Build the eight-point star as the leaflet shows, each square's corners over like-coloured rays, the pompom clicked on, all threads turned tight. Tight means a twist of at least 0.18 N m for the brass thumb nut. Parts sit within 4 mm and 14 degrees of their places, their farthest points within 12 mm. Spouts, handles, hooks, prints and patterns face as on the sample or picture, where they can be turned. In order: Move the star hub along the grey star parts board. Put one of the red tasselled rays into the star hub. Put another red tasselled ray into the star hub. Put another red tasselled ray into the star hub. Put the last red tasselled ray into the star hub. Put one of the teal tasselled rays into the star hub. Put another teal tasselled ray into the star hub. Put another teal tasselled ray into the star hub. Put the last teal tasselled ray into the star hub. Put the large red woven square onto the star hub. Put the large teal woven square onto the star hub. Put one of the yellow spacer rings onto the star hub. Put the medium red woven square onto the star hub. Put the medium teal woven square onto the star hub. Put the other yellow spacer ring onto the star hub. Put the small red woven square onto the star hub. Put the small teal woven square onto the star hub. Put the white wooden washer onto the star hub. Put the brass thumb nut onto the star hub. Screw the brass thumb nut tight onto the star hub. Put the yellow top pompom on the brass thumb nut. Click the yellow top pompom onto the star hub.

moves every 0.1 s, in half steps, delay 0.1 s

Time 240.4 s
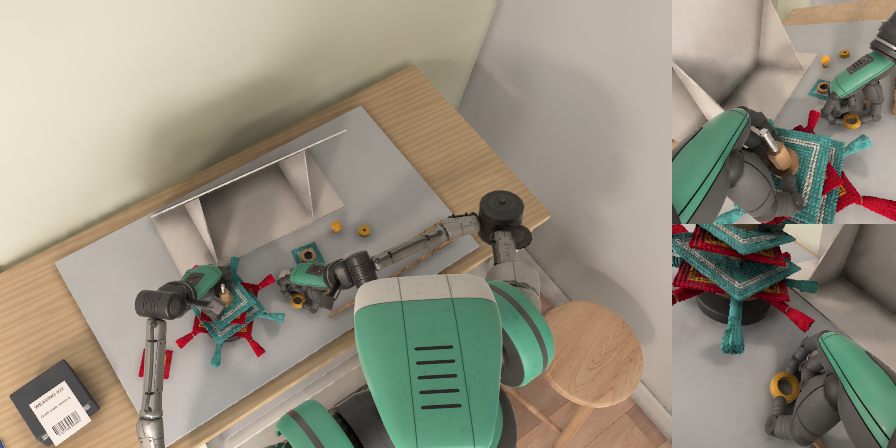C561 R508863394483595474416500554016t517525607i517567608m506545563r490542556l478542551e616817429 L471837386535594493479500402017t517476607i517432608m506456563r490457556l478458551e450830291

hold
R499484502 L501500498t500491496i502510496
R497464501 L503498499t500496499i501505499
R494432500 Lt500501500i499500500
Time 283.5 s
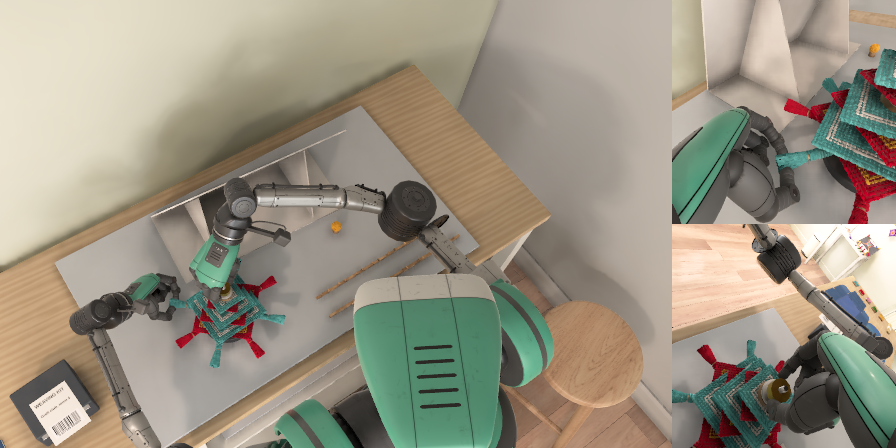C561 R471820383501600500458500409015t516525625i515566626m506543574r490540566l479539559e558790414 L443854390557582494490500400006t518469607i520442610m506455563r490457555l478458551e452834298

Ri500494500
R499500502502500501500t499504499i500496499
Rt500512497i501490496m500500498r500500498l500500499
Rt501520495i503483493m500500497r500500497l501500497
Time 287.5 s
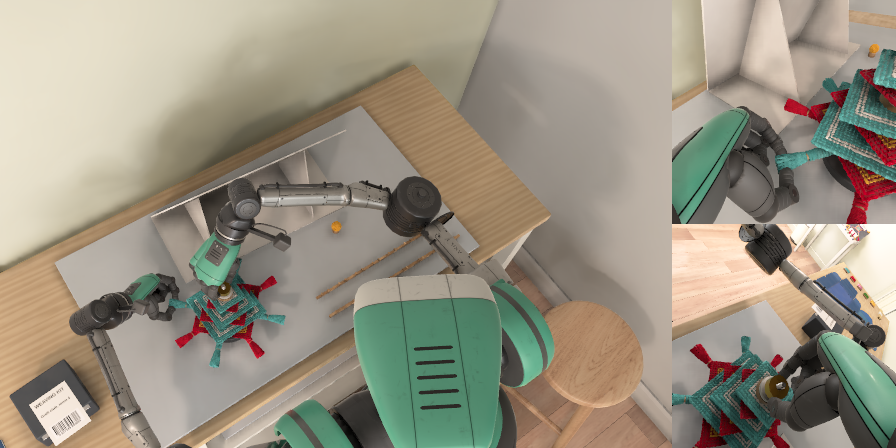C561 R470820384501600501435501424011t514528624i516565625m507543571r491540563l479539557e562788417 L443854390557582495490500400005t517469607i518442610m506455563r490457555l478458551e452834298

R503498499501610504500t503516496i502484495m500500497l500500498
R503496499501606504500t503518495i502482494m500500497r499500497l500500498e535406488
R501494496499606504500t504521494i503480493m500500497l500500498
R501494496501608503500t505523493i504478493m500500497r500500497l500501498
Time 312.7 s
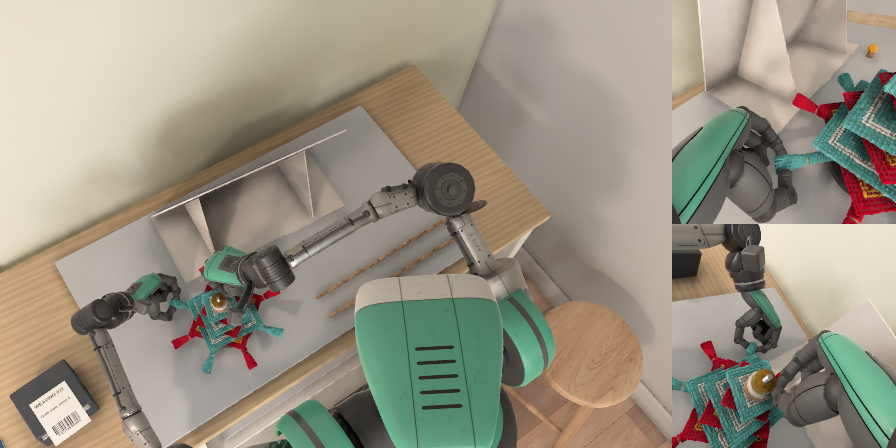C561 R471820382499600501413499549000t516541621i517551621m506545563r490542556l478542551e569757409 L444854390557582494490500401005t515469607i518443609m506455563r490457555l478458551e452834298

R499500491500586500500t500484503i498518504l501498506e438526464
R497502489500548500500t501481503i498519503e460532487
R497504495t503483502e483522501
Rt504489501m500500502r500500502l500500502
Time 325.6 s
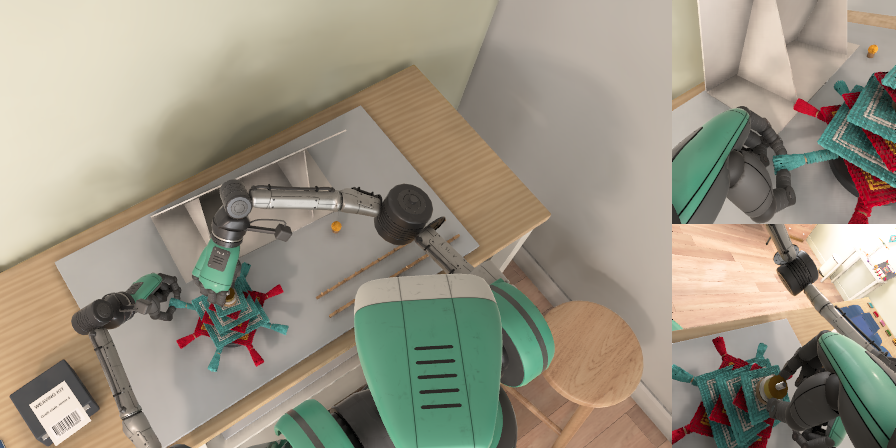C561 R472820382500600500466500406013t515527625i515565626m507544574r490540566l478540559e557791414 L444854390557582494490500400005t513469607i518443610m506455563r490457555l478458551e452834298

R505498504502606501500m500500497r500500497l501500497e576470551
R505496504501610503500t505522493m500500497r500500497e572438537
R503496503501608504500t509521493m500500497l500500498
R502496501499606504500t512520493m500500497r500500497l500500498e537412497
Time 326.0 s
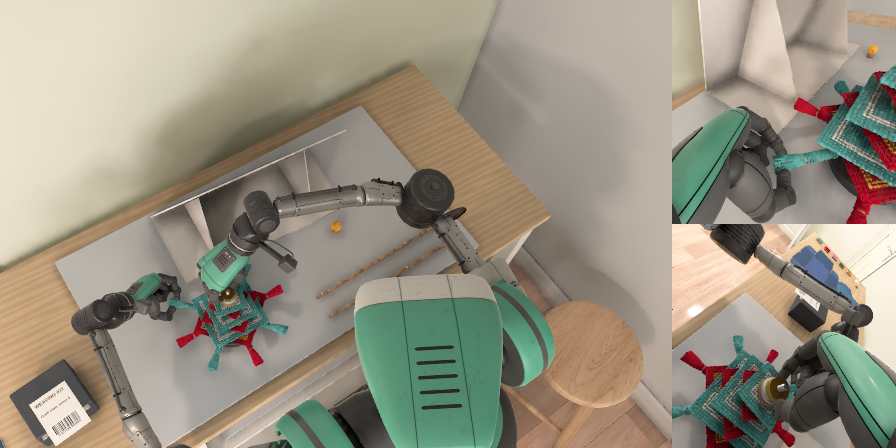C561 R473820382501600501419501442009t508530623i516564625m507544570r491540562l479540556e569785421 L444853390557582495490500400005t514469607i518443610m506455563r490457555l478458551e452834298

R504494493499606502500
R506494489499608502500t510518494m500500497r500500497l500501498
R504498487501610503500t502512497i502488496m500500497l500501498e467426444
R501498490501614503500t501506499i501494499m500500497r499501498l500501498e451436430
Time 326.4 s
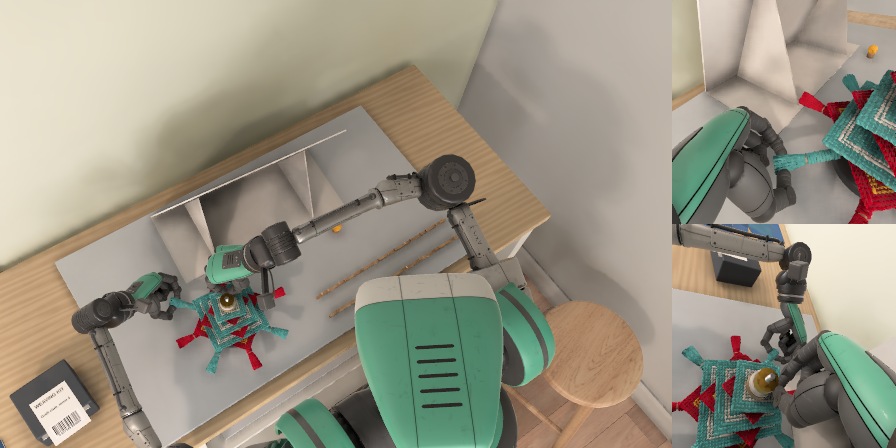C561 R474820382501600499401501513000t516541620i517552621m507544567r491540559l479540554e573768419 L444853390557582494490500400005t514469607i518443610m506455563r490457555l478458551e452834298

R499498491502620501500m500501498e432460422
R499498491502598501500t502502500i500497499m500501500r500501500e433496441
R496498492502554501500t502493502i499506501m500499503r500500502l500500502e458514472
Rt502481504i498517503m500499507r500500506l500499503
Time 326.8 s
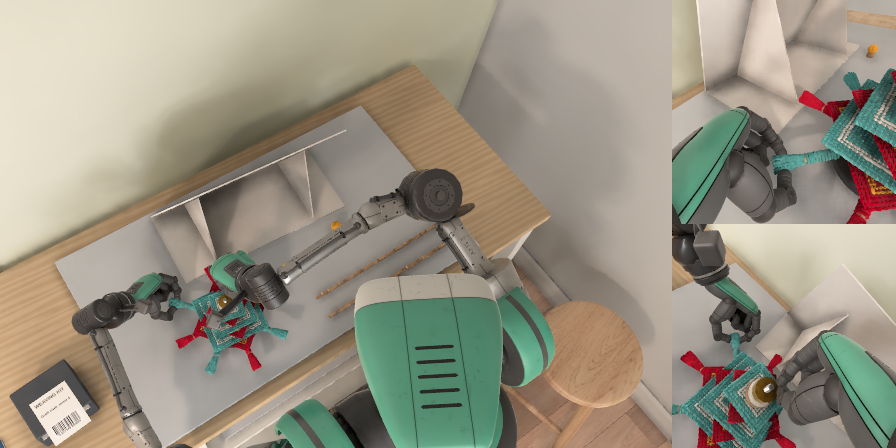C561 R474820382500600499433500574000t513544620i517551622m507545564r490541558l479541552e563760406 L444854390557582494490500400005t514469607i518443609m506455563r490457555l478458551e452834298

Rt502478504i498520503m500498507l501498507
R499502496501474498500t504477504m499500507r500500503l500499505e510518522
R498504493501426496500t504477504r500500502l500499504 L499500497t501494495i503517489
R497506495499390496500t505477503r500500502
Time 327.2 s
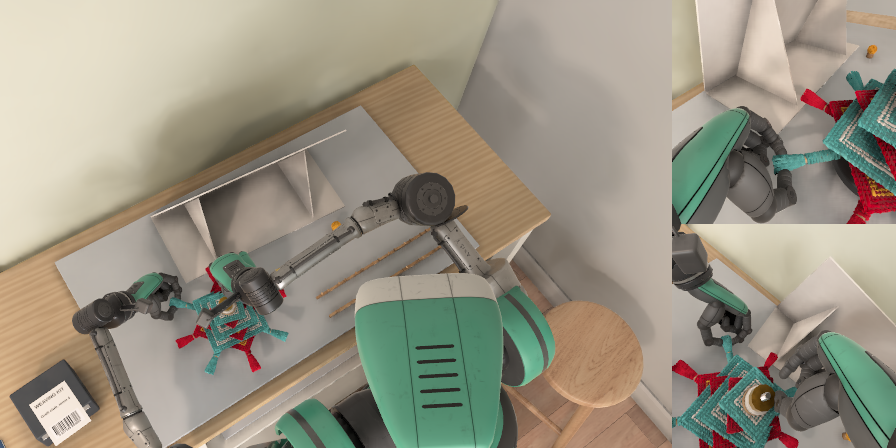C561 R473820382499600500439500579006t513535621i515570625m507543572r490540563l479539558e561763407 L444853390557582494490500400005t514469607i519443609m506455563r490457555l478458551e452834298

R499502502500380500500r500500502
R501500503500382500500t500503500
R501500503500386500500t498508500r500500501e529566541
R499500502498388499500t498508500
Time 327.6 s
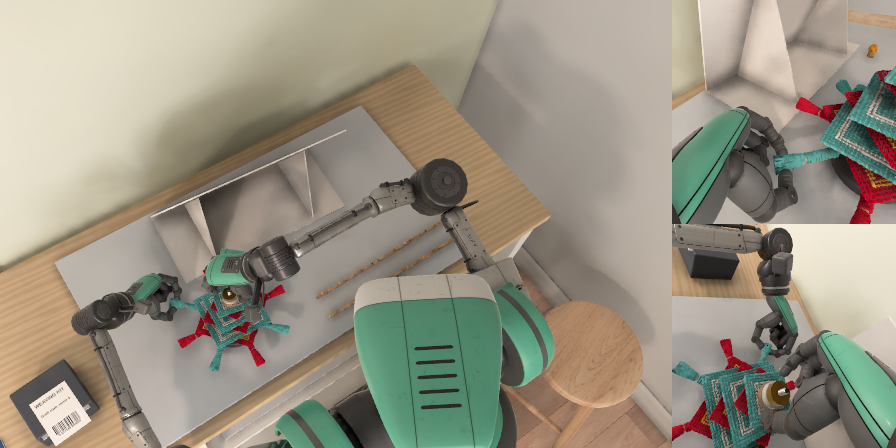C561 R473820381501600500401501513029t517514625i515572625m506543574r490540565l478539560e571774420 L444854390557582495491500400005t515470608i519443609m506455563r490457555l478458551e452834297

R497502501498390499500 Lt501494494i502516490
R497500501498390499500
R500502500498386499500t500505500i500497501e441548469
R501502498498382499500t499500500
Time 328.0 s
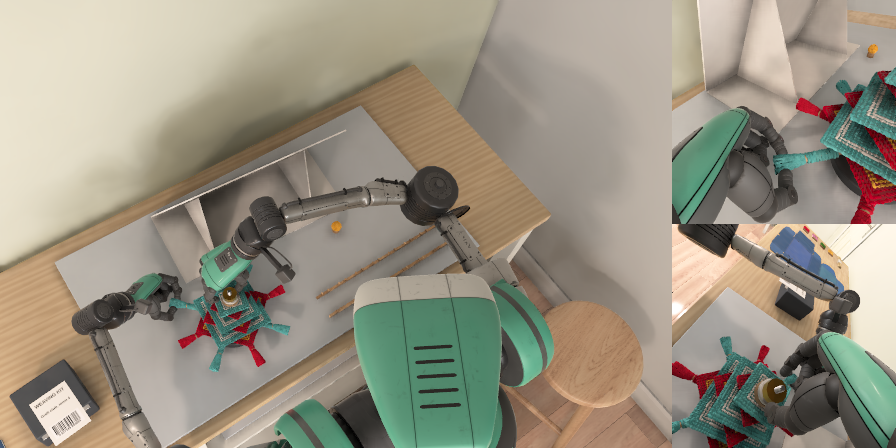C561 R473820381501600500420501441021t515521625i515572625m506543574r490540566l478539560e568788422 L444854390557582494490500400005t515469608i519443609m506455563r490457555l478458551e452834298

R499500497499414502500t500499500i500496500
R499500496499460502500i500493500
R502498501
Ri500494500
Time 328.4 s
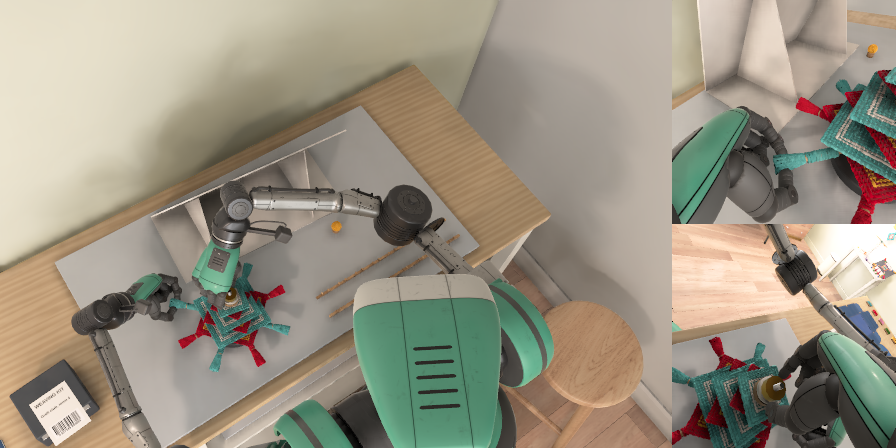C561 R472820381500600500466500406018t515522625i515567626m506543574r490540566l478539560e557792414 L444854389557582494490500400005t516470607i519443609m506455563r490457555l478458551e452834298

Ri500493500
Rt500503500i500496499
Rt500510498i501490497m500500499r500500499l500501499
Rt501517496i503484494m500500497r500500497l501500497
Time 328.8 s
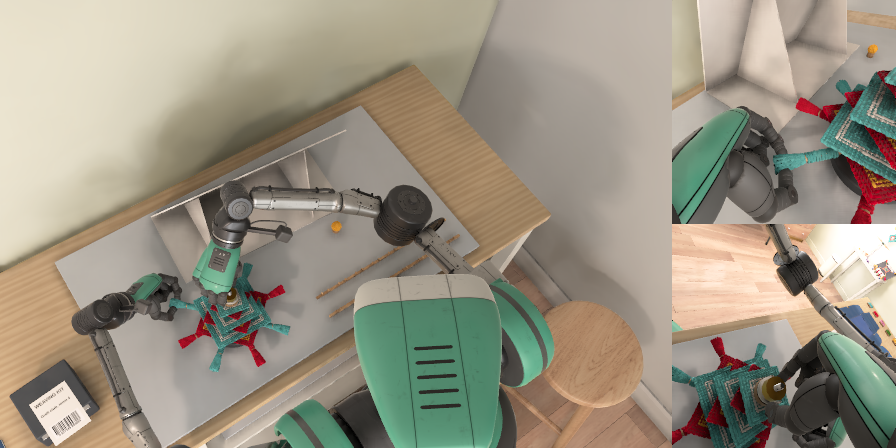C561 R472820381500600500466500406016t515522625i515562626m506543574r490540566l478539560e557792414 L444854389557582494490500400005t515470607i519443609m506455563r490457555l478458551e452834298

R501500503500518500500t502523493i504477490l501501497
R501500504503564499500t502521494m500500497r500500497e547486536
R503498505503602499500t503522494i504477491m500500497r500500497l501500497
R505496506501614503500t505522493m500500497l500500498e575444542
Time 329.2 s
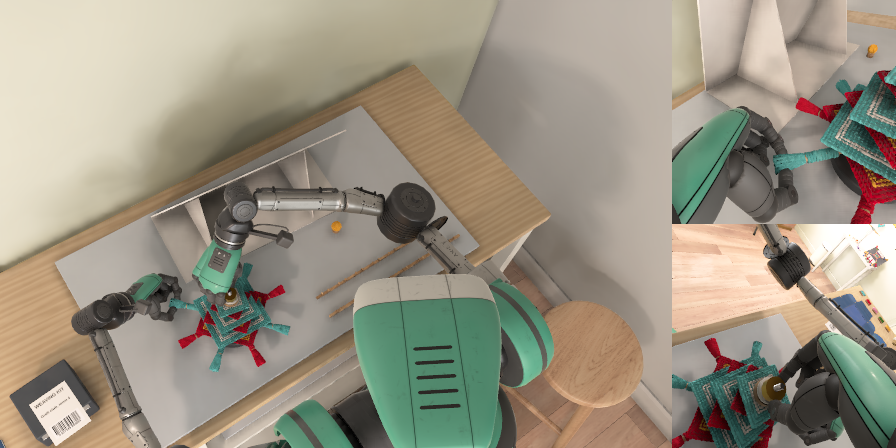C561 R472821381501600501450501413011t513526624i515560625m506544571r490540563l479540557e561791417 L444854389557582494490500400005t516470607i519443609m506455563r490457555l478458551e452834298

R505496504501608504500t507523493m500500497r500500497l500500498
R503496503499582504500t509522494m500500497r500500497l500500498e537434508
R504496495499554502500
R504496495500540500500m500500497r500501498l500501498 L501498498
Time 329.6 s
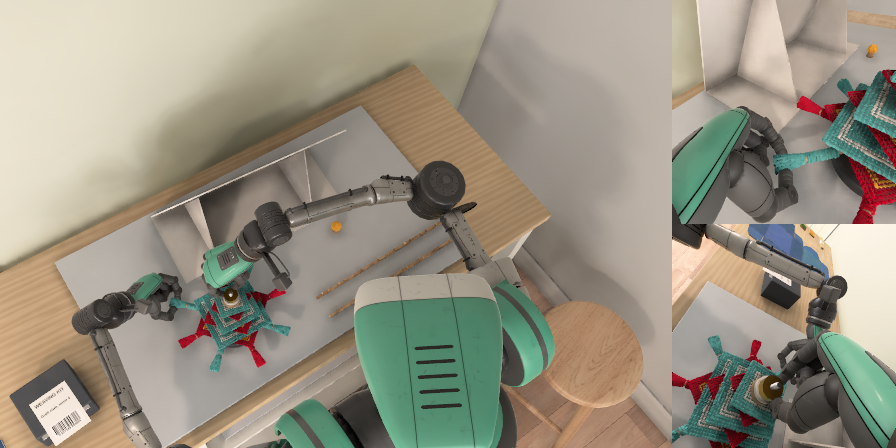C561 R473821382500600500406500467007t512529623i516558625m506544567r490540559l479540554e573780422 L444854390557582494490500400005t516470607i519443609m506455563r490457555l478458551e452834298

R504496495500536500500
R504498493500536500500t503516495i503484493m500500497r500501498
R504500493500534500500m500501498r499501499l500501499
R503498490500538500500
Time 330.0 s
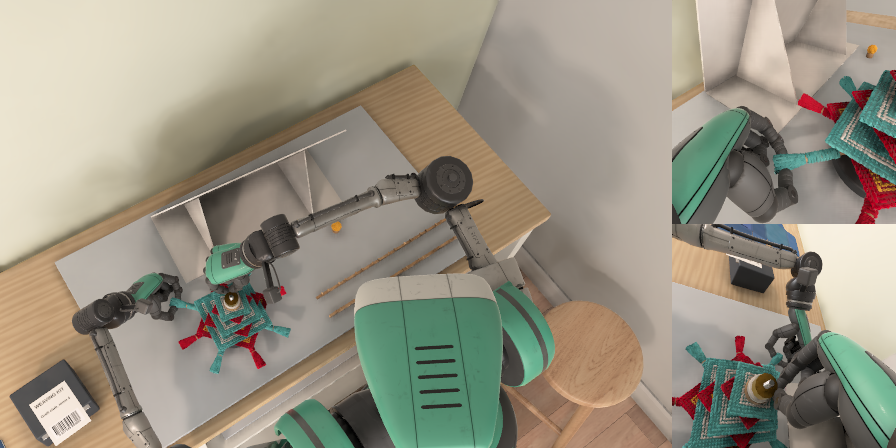C561 R473820383500600500400500493000t514539621i517549622m506544564r490541557l479541552e574774421 L444854390557582494490500400005t515469607i519443609m506455563r490457555l478458551e452834298

R505498491500564500500t504513495i503484493r500501499l500501499e484452470
R506498489500596500500t502494503i499508503m500499505r500500504l501499503
R506498487502616501500t503498503m500499511r500498510l501498508
R504498487502620501500t503492504i499509502m500499507r500499506l501498505
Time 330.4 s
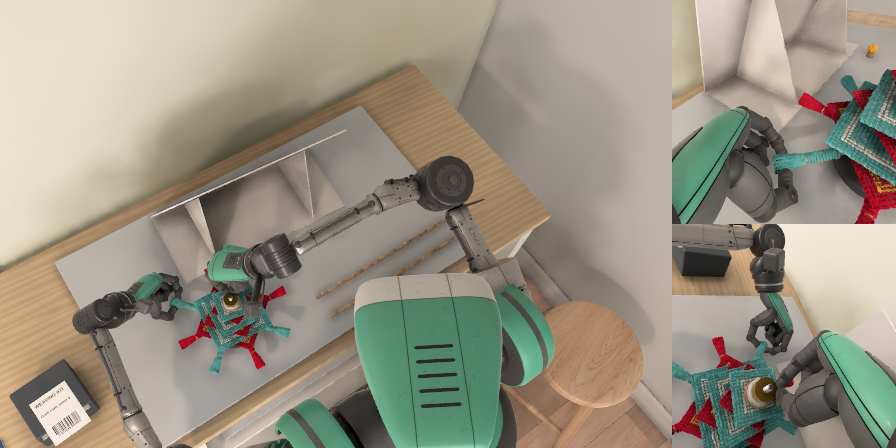C561 R474820383501600499407501536000t512541621i517551624m506545564r490542557l478541552e571766416 L444854390557582494490500400005t515469607i519443609m506455563r490457555l478458551e452834298

R502500488502586501500t504484503i498511500 Lt502494495i502516491
R499502489502540501500t505474503i499514500m500500502r500500502l500500502e466508475
R499502491t506475501r500500502l500500502e487512496
R500504494500498500500t507478500m500500502r500500502e495510503
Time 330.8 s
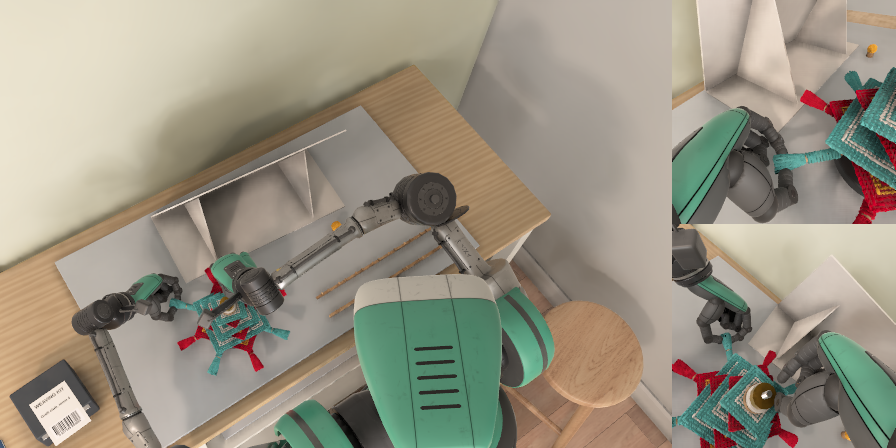C561 R474820381500600500443500582007t512532624i515565625m506544572r490540564l479539558e561762406 L444854389557582494490500400005t516469607i519443610m506455563r490457555l478458551e452834298

R499500496500462500500t505488499m500500501l500500501e520520531
R498500499501416498500t499503500
R501502504501386498500t497509501
R500502506501380498500t497509501e559552565
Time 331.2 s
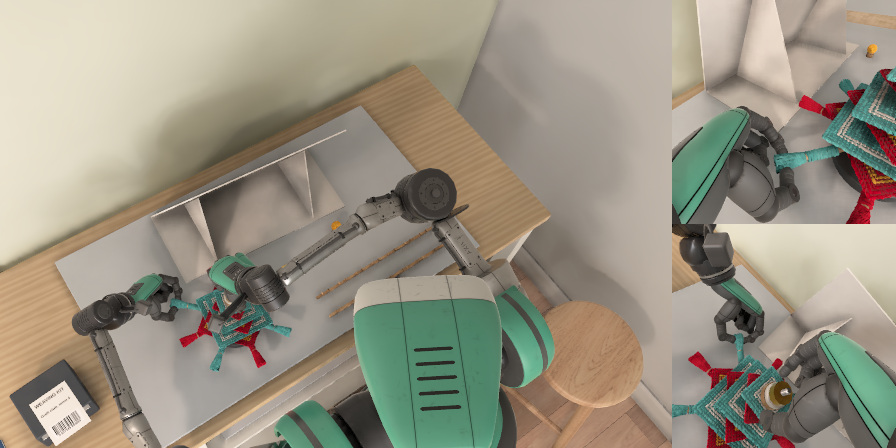C561 R474820380501600500423501564030t518513624i515571626m506544574r490540566l479539560e564766412 L444854389557582495490500400005t517469607i519443610m506455563r490457555l478458551e452834297

R501502503498382499500t499506500
R500500500498386499500
R497502501498390499500
R497502501498390499500
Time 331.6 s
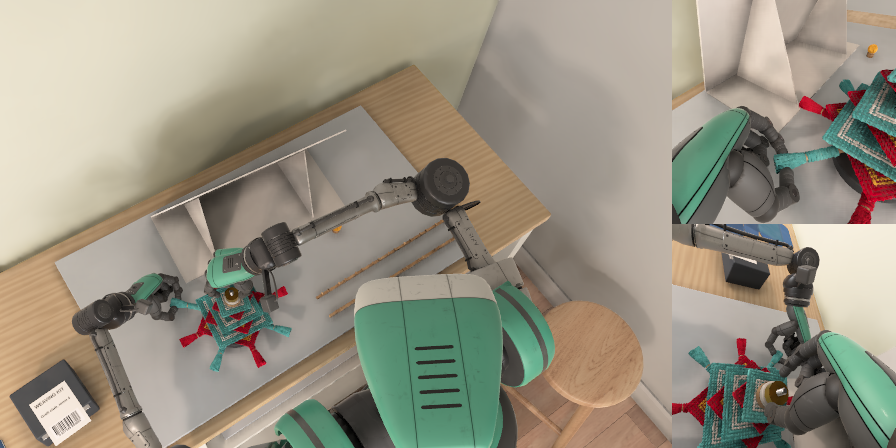C561 R474820381501600501400501497021t515521625i515571626m506544574r490540566l479539560e573778422 L444854390557582494490500400005t517469607i519443610m506455563r490457555l478458551e452834297

R498502499496388499500t499501500i499496500
R499500497497384497500i500494500e435542461
R499500497498390499500i500494500
R501498496497428501500i500494500
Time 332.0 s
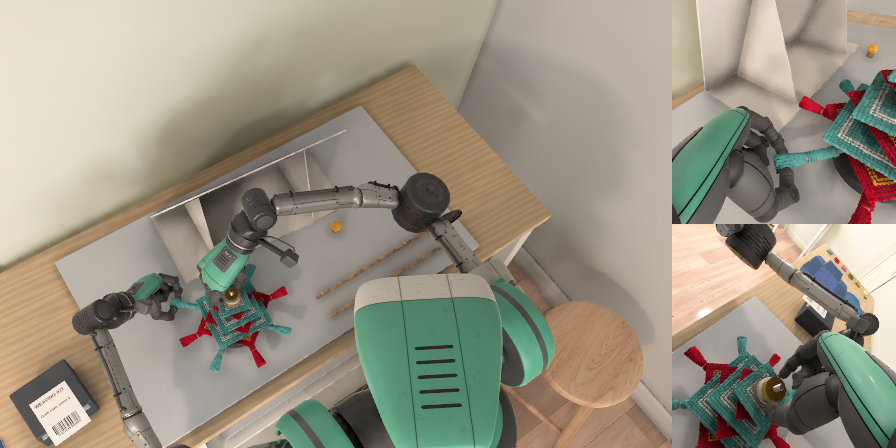C561 R473820381501600501438501422019t515522625i515568626m506544574r490540566l479539560e564791419 L444854390557582494490500400005t517469607i519443610m506455563r490457555l478458551e452834298

Ri500494500
R502500501500494500500i500494500
Ri501493500
Rt500506499i501495498
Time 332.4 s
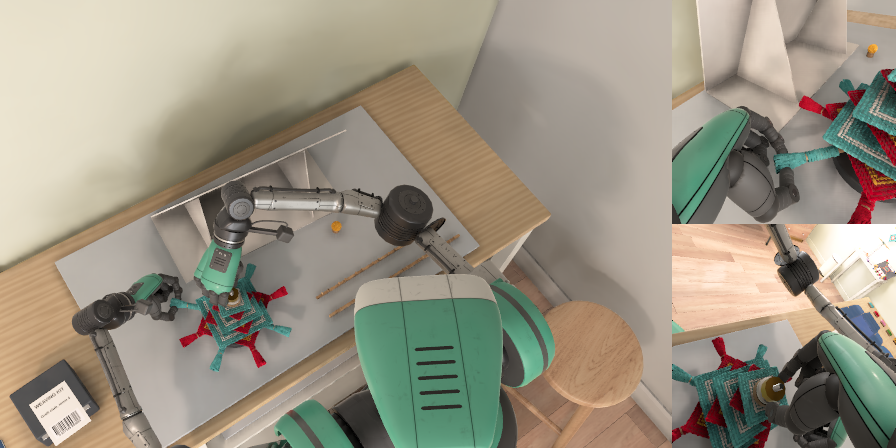C561 R473820381500600500466500406016t515522625i515562626m506544574r490540566l479539560e558792414 L444854390557582494490500400005t517469607i519443610m506455563r490457555l478458551e452834298

Rt501513497i502488495m500500498r500500498l500500498
Rt502520495i504481492m500500497r500500497l501500497
R501498503502512501500t502522493i504478490m500500497
R501498504502554501500t502521494m500500497r500500497l501501497e544488535
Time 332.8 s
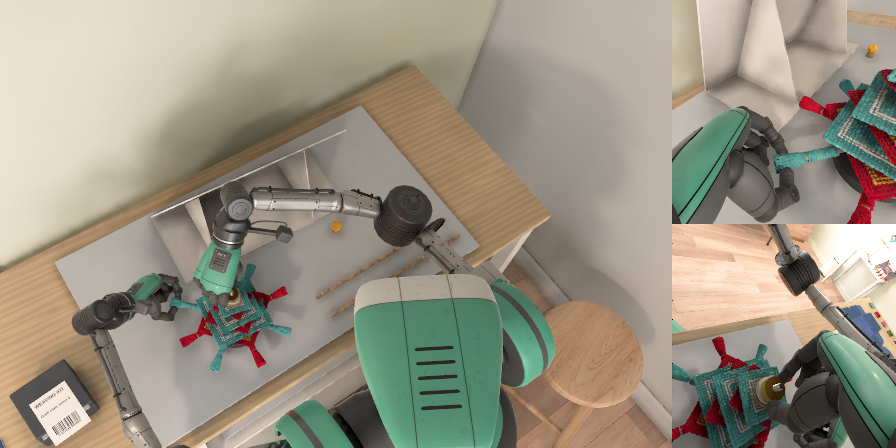C561 R473820381500600500466500406011t515525624i516560625m506544573r490540565l479539559e558792414 L444854389557582494490500400005t517469607i519443610m506455563r490457555l478458551e452834298

R503498505504596501500i503477490m500500497r500500497
R506496506501614503500i504478491m500500497l500500498
R507496504501614504500t506520494m500500497r500500497l500500498
R508496502501612504500t509520494i498478490m500500497l500500498e544432512
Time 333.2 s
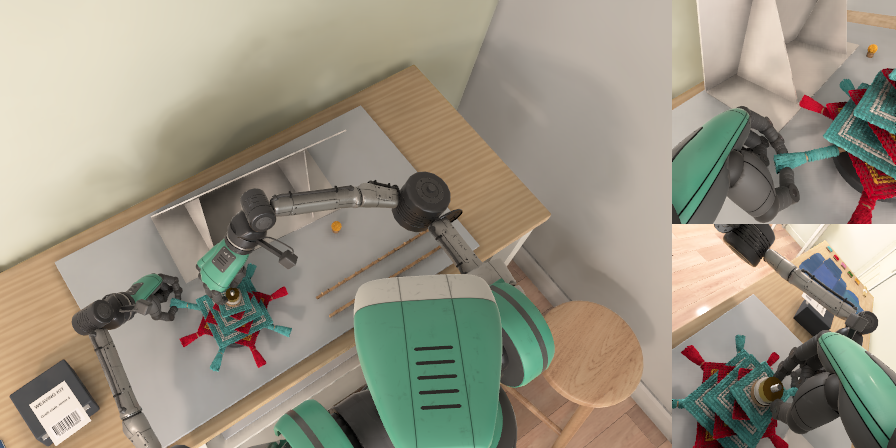C561 R473820382501600502423502436008t510528623i522558625m506544569r490540561l479540555e568788421 L444854390557582494490500400005t517469607i519443610m506455563r490457555l478458551e452834298

R506494500501610503500t513519495i500479491m500500497r500501497l500501498e523420493
R506494500499596504500
R504496493501570504500t503512496i502488495m500501497l500501498
R502498492501550503500t501510497i499489496r499501499
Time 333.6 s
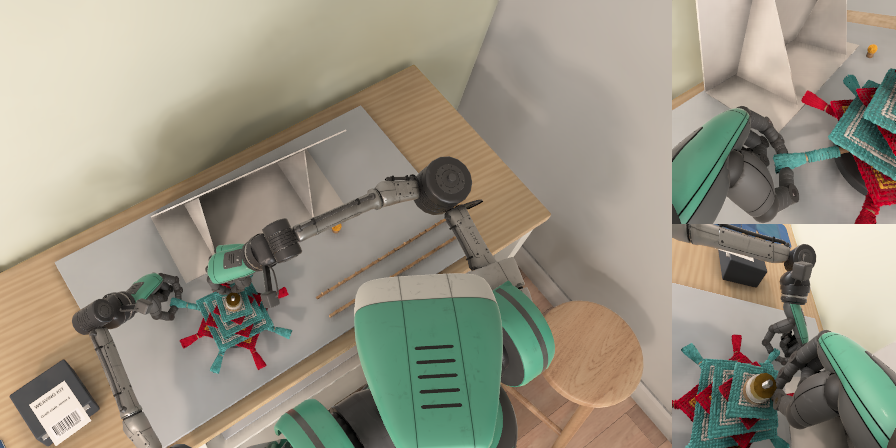C561 R474820383501600501400501505000t516538621i520548622m506544565r490541558l479541552e574775421 L444854390557582494490500400005t517469607i519443610m506455563r490457555l478458551e452834298

R502498492500542500500t500494503i496511504m500499510r500499509l500498508e484470478
R504498493500540500500t502496504i498513504e484472478
R504498493500538500500t502497503e482476478
R505498491499548502500t503501502e474476471
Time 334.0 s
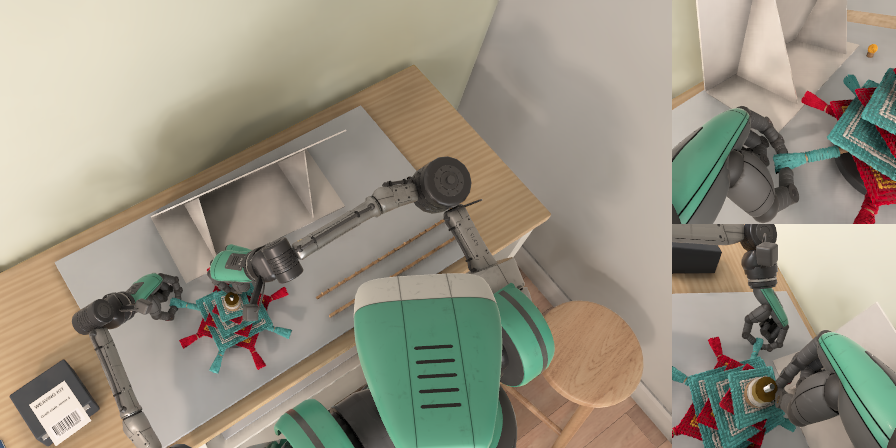C561 R474820383500600501407500537000t512539623i516555625m507543572r490540564l478539558e571769418 L444854390557582494490500400005t517469607i519443610m506455563r490457555l478458551e452834298

R505500491499580502500t503502501e454472452
R503500490499578502500t504502501e452478452
R499500489502544501500t504503499i501493498r500500499l501500499 Li502517489
R500500494t505510496i503484495m500500497r500500497l501500497
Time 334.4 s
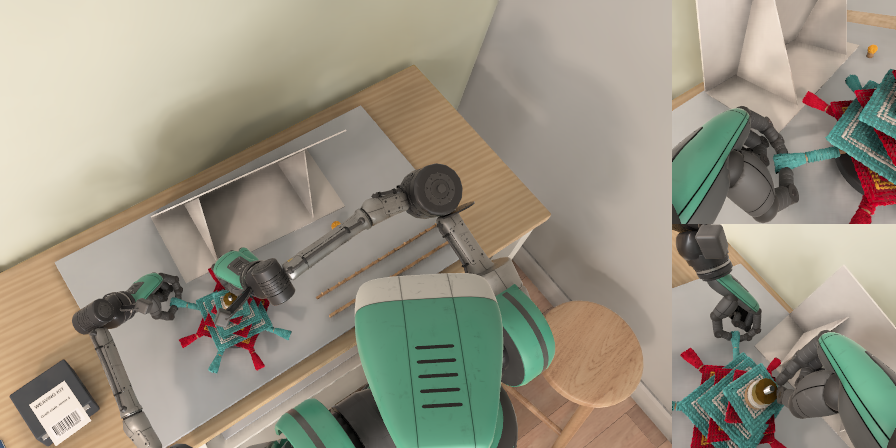C561 R475820383500600500432500573000t511544623i516559626m506543574r490540566l478539560e564764410 L444854390557582494490500400005t517469607i519443610m506455563r490457555l478458551e452834298

Rt506517492i504478491
R500500500m500500497r500500497l501500497
R499498497m500500497r500500497l501500497
Rt507514493m500500497r500500497
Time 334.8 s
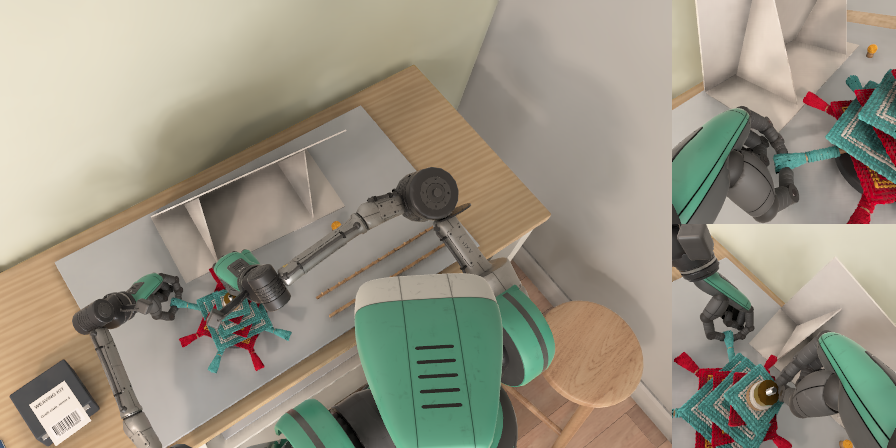C561 R476820383501600501436500577000t510547622i517553624m506543571r490540563l479539557e563764409 L444854390557582494490500400005t517469607i519443610m506455563r490457555l478458551e452834298

Rt507514493i504483492m500500497r500500497l500500498
Rt507513493m500500497r500500497l500500498
Rm500500497l500501498
R501498496t505492503i500505502m500500505r499500504l500500504
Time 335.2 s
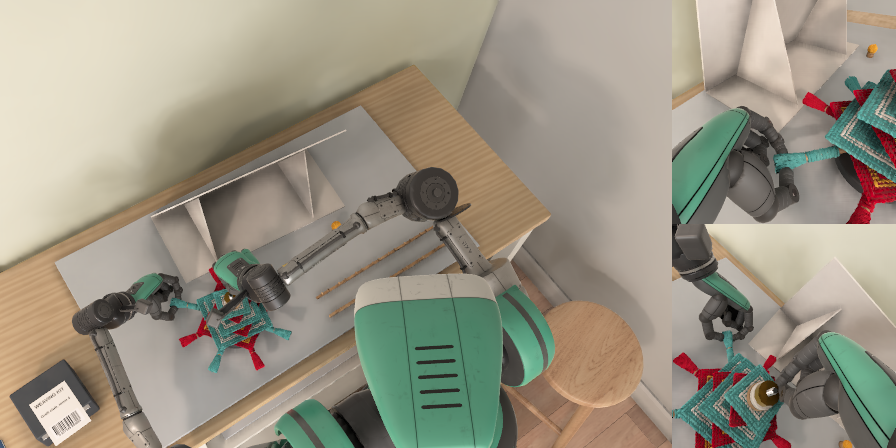C561 R475820383501600501436500577000t510547621i516553624m507543568r491540560l479539554e563764409 L444854390557582494490500400005t517469607i519443610m506455563r490457555l478458551e452834298

R503498499t505494503i500502501m500500507r499500507l500500506
R502500501t505501500i501494498m500500504r500501504l500500504
R504500501t506511495i504483492m500501498r500501499l500501499
R503500503t506515494i504481491m500500497r500500497
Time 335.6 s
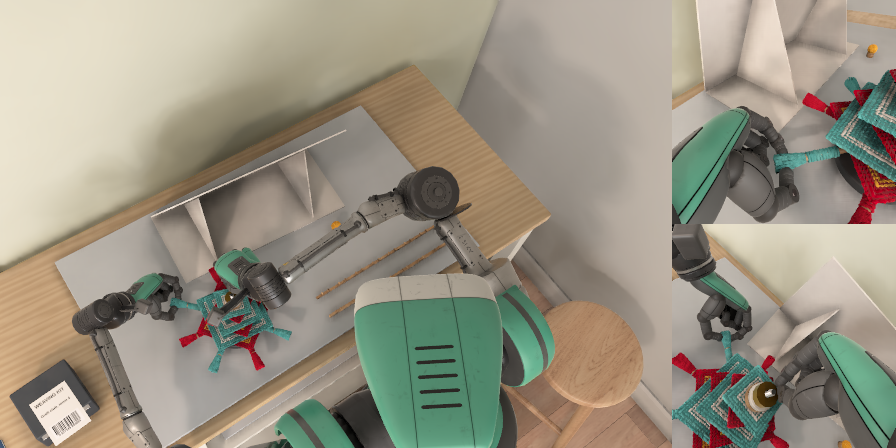C561 R476820384501600501436499577000t511546621i516555625m507543572r490540564l479539558e564764410 L444854390557582494490500400005t517469607i519443610m506455563r490457555l478458551e452834298

R504498501i500482491m500500497r500500497l501500498
R503498499t504508497i498487493m500500497r500500497l501501498
Ri502486493m500500497l500501498
R503498499500500500500m500500497r500501497l500500498
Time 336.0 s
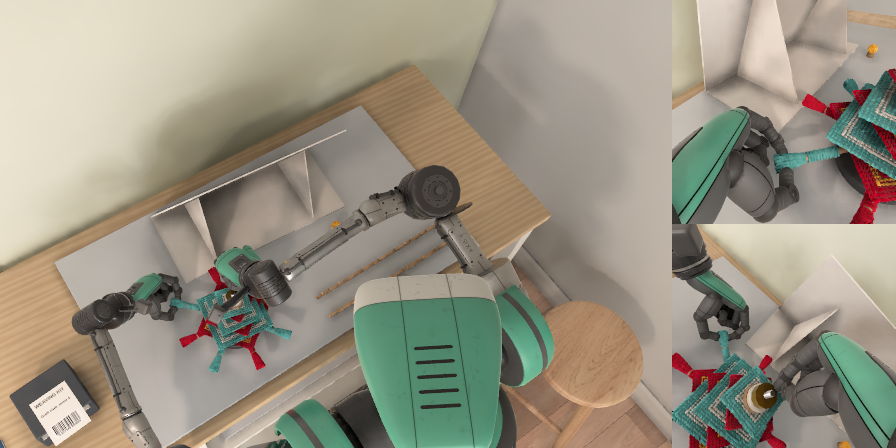C561 R476820385500600501436499577000t510553619i519548623m507544569r490540561l479540555e565764410 L444854390557582494490500400005t517469607i519443610m506455563r490457555l478458551e452834298

Rm500500497l500500498
Rm500500497r500501498l500501498
Rm500500497r500501498l500501498
Rm500500497
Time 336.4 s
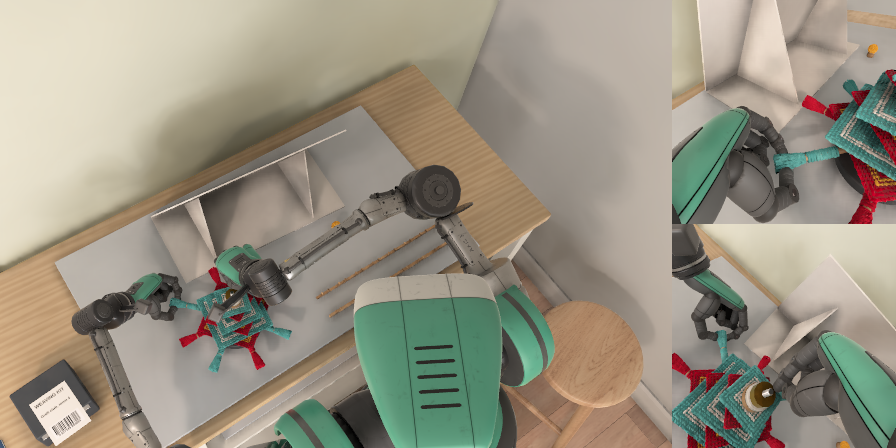C561 R476820386501600501437499577000t509552619i518548623m506545566r490541558l479541553e565764411 L444854390557582494490500400005t517469607i519443610m506455563r490457555l478458551e452834298

R502498494t507507496i502488494 Lt500496497i502513492
R501488496t506497500i501498499m500499501r500500502l500500501 Lt500499499i500504498
R503478499t505479503i500516503m500499507r500499506l500499503 Lt500501500i501500500
R502470501500496500500t503470504i499527504m500499509l500499505 Lt500502500i501499500
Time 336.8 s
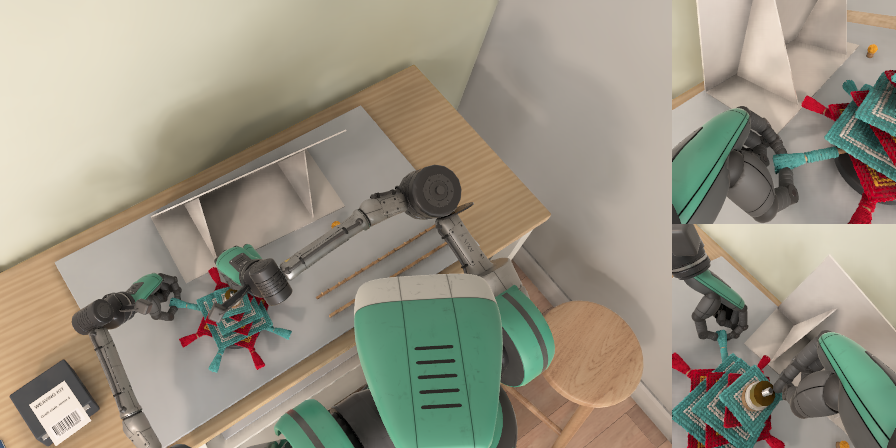C561 R476819385501600501436499577000t508551619i518547622m506545564r490542557l478541552e565764411 L444854390557582494490500400006t516469607i518442610m506455563r490457555l478458551e452834298

R502472501500488500500t503471504i499527505m500499508l500499504 Lt501502500i501499500
R501482496500472500500t502484502i499514502m500500504r500500502 Lt500503500i500498499
R500492492500454500500t502494501i499504500r500500502l500500502 Lt500506500i499493499m500501502r500501502l500501501
R499498489498444499500t502498501 L496498501500504500500t499510499i498487497m500501506r500502504l500501504
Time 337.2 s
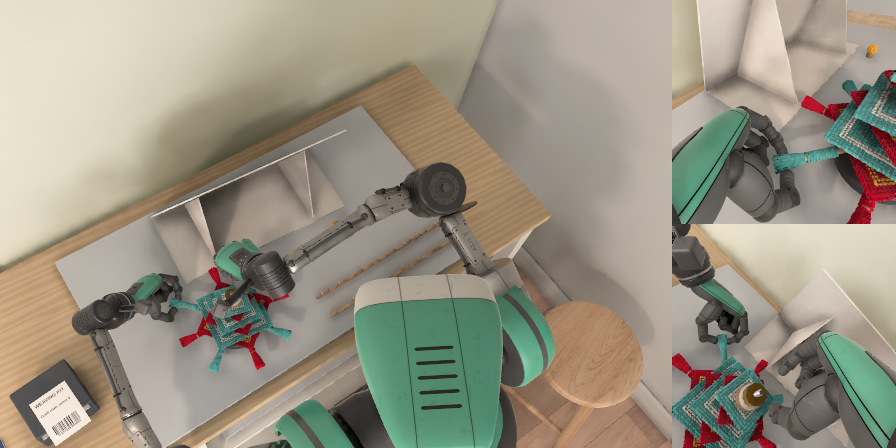C561 R476814385501600501430499571022t512521623i517574627m506543574r490541563l478540556e567763412 L444854389557582494490500400010t517472608i519440610m506455563r490457555l478458551e452834298

R499500491498442499500r500499503l501499503e530520530 L491498501500506500500t500507499i498490498m500502507r500504505l500501503
R499500489498444499500t501501500 L488496505500508500500t500502499m500500506r500502506l501501505
R499500489500444500500t501501500i499500499 L486496504500510500500t501498500m500500505r500500504
R499500489500444500500i499499499 L487496502500510500500m500499504r500499503l500500503
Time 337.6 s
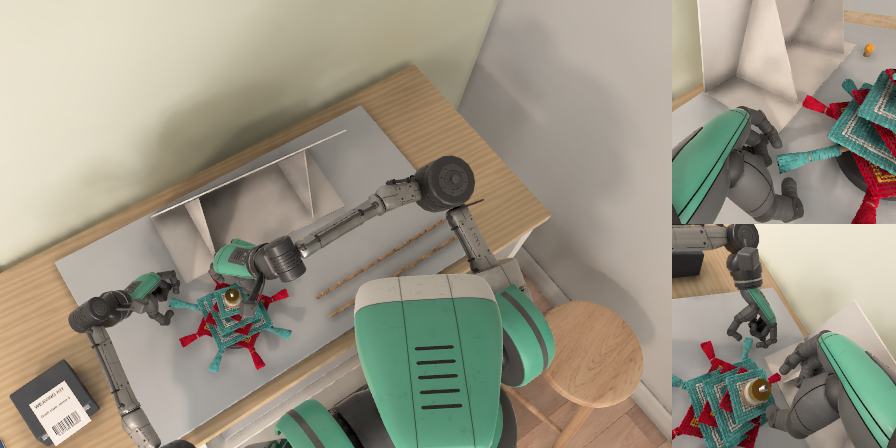C561 R476814383500600501408500538025t514519624i516574626m506543574r491540566l479539559e573767418 L443853390557582492487500401023t516480607i517428608m506457570r490460561l478460555e452833300

R499500489498444499500t501501501 L487496502500510500500i500501500r500500502l500500502
R499500491498452499500 L486496504500510500500t500499500r500500502
R498500493497464501500 L486496504500510500500t500497500i500504500r500500502l501501502
R499500496499480502500 L489496503500510500500t500495500i500505500
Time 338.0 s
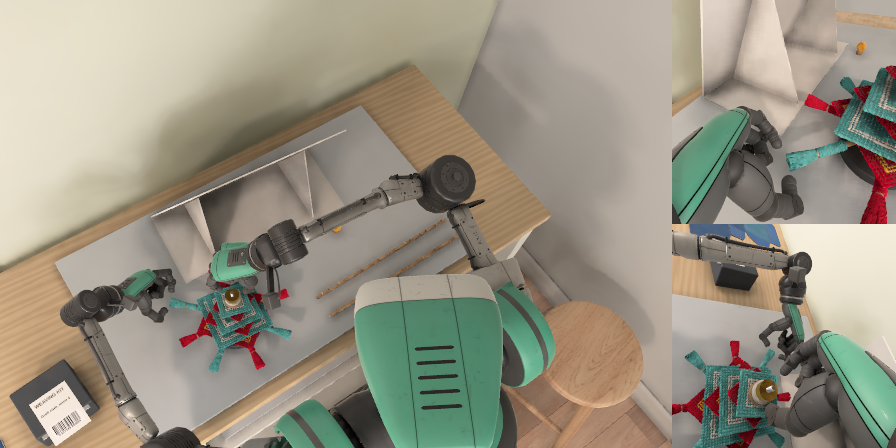C561 R476814381500600500400500501023t515520624i515573625m506544574r491540566l479539560e575774421 L440853390556582488480500402021t517478607i517428608m506456574r490460565l478460558e451831306

L491496501500508500500i501505500
L496496501i501505500
Lt501498500i501505500
Lt501498500i501505500
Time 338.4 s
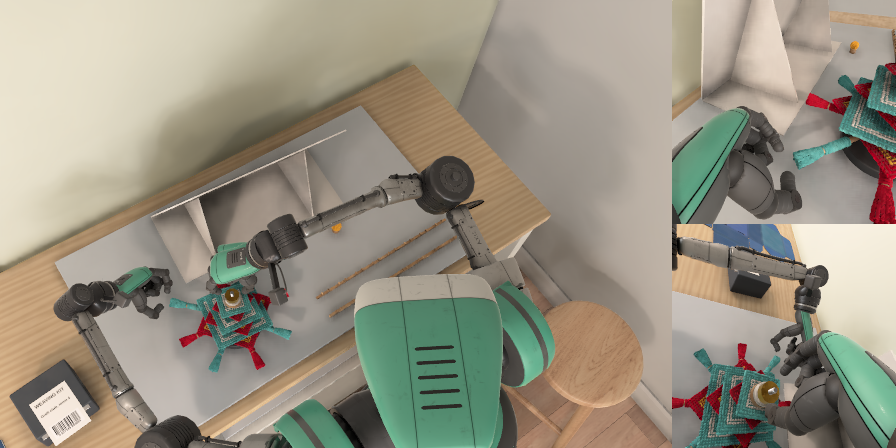C561 R476814380499600500400499492023t515521625i515573625m506544574r491540566l479539560e575776422 L438852391556582485474500403013t517474607i518434608m506456574r490460566l479461560e451829310

Lt500497500i500505500
Lt500497500i500505500
Lt500496500i500505500
Lt500496500i501505500
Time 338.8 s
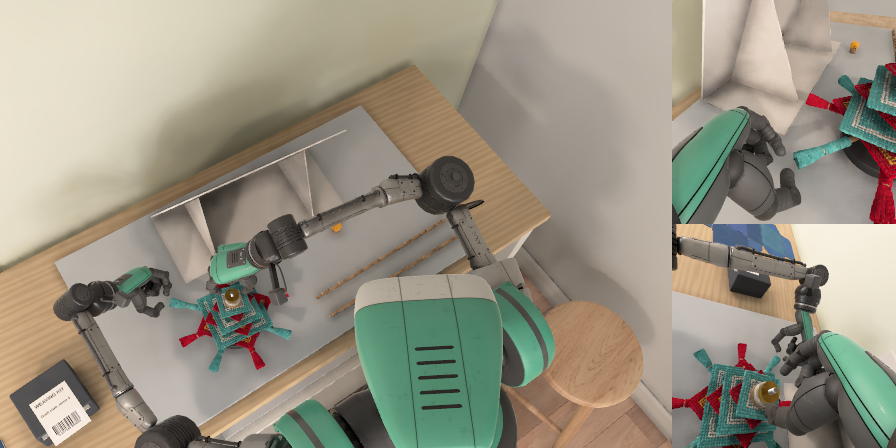C561 R476814380499600500400499492023t515521625i515573625m506544574r491540566l479539560e575776422 L438852391556582485474500403008t517471607i518440608m506456574r490460566l479461560e451829310

Lt500496500i501505500
Lt500496499i501505499
Lt500496499i500504499
hold
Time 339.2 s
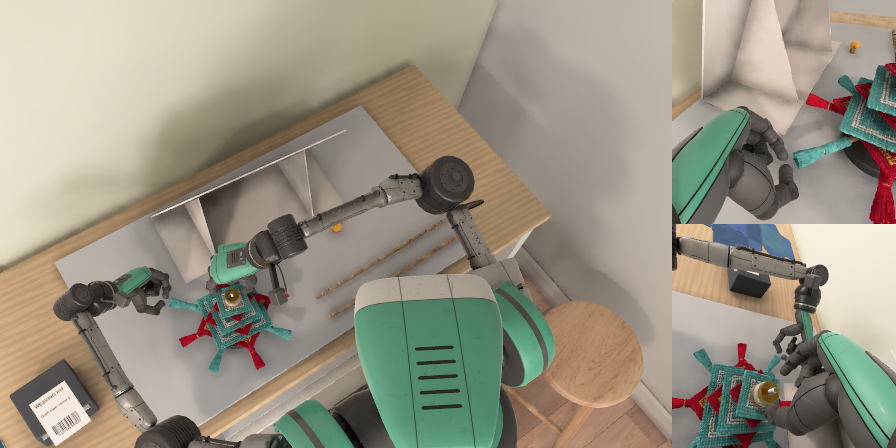C561 R476814380499600500400499492023t515521625i515573625m506544574r491540566l479539560e575776422 L438852391556582485474500403000t517466607i519446608m506456574r490460566l479461560e451829310

L498500499t500497500
Lt500497500i500501500
Lt500496500
Lt500496500
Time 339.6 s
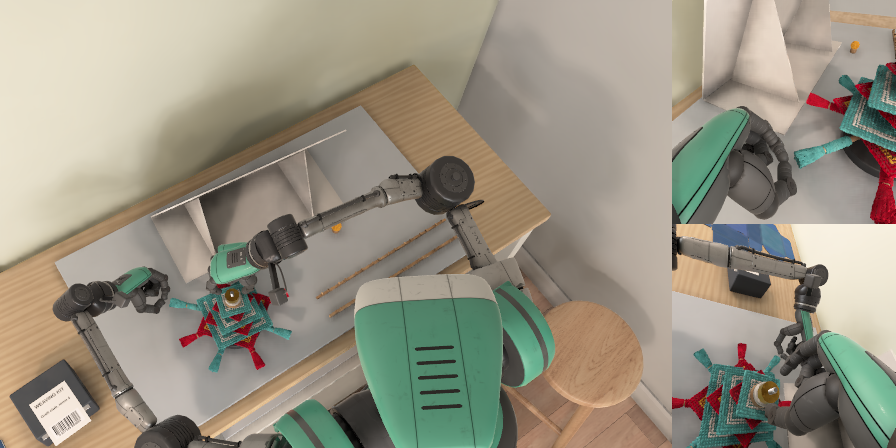C561 R476814380499600500400499492023t515521625i515573625m506544574r491540566l479539560e575776422 L437852391556582485474500403000t517462606i519448608m506456574r490460566l479461560e451829310

Rt500501500 Lt500499499
R502508501i499499500 Lt501498498i501503498m500500498r500500498l500500498
R502518501501500498500i499500500e500500500 Lm500500497r500500497
R501528503t500506500i500495500e501506503 L503500499m500500497r500500497l500500497
R499528502e497508501 Lt500498499m500500497r500500497
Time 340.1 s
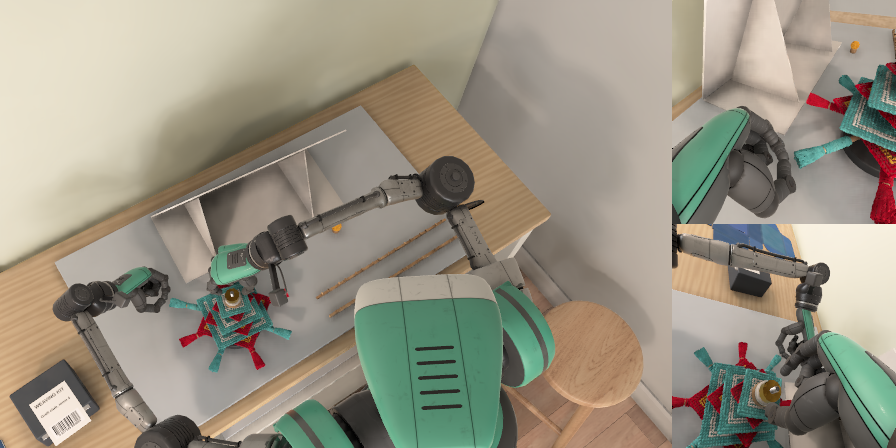C561 R476816380500600500400500493022t515521625i515573625m506543574r491540566l479539560e575776422 L437852391556582485474500403000t518460606i520449607m506456572r490460564l479461558e451829310

R502524501t500505500i500495500e497508501 L503502499m500500497r500499498l500499498
Rt500505500i500495500 L503500499r500499498
Rt500505500i500499500 L505500497l500499499
R500500500t500501500i500498500
